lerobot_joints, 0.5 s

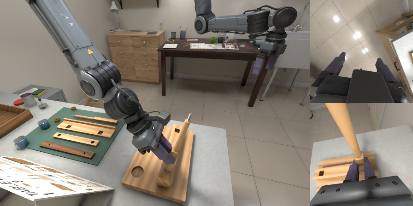R joints 62 41 -123 70 2 3 -101, 547 -250 136, 44 42 -79, 69 -72 0, 19. L joints 4 7 1 97 32 -103 -33, 443 337 238, 0 0 -100, 0 -100 0, 94. Torso joints 656. Base. Camera 776 -413 513, -73 39 -56, 49 87 -4
{"right_j1.pos": 62.5, "right_j2.pos": 40.6, "right_j3.pos": -123.4, "right_j4.pos": 69.7, "right_j5.pos": 1.6, "right_j6.pos": 2.8, "right_j7.pos": -100.6, "right_grip.pos": 20, "left_j1.pos": 4.2, "left_j2.pos": 7.1, "left_j3.pos": 1.3, "left_j4.pos": 96.7, "left_j5.pos": 32.3, "left_j6.pos": -103.1, "left_j7.pos": -33.5, "left_grip.pos": 100, "t1.pos": 656.0, "forward.pos": 0.0, "left.pos": 0.0, "turn_left.pos": 0.0}

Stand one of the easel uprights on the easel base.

{"right_j1.pos": 60.8, "right_j2.pos": 39.7, "right_j3.pos": -123.2, "right_j4.pos": 67.7, "right_j5.pos": 2.7, "right_j6.pos": 3.4, "right_j7.pos": -100.7, "right_grip.pos": 38, "left_j1.pos": 4.2, "left_j2.pos": 7.1, "left_j3.pos": 1.3, "left_j4.pos": 96.7, "left_j5.pos": 32.3, "left_j6.pos": -103.1, "left_j7.pos": -33.5, "left_grip.pos": 100, "t1.pos": 655.9, "forward.pos": 0.1, "left.pos": 0.2, "turn_left.pos": 0.0}
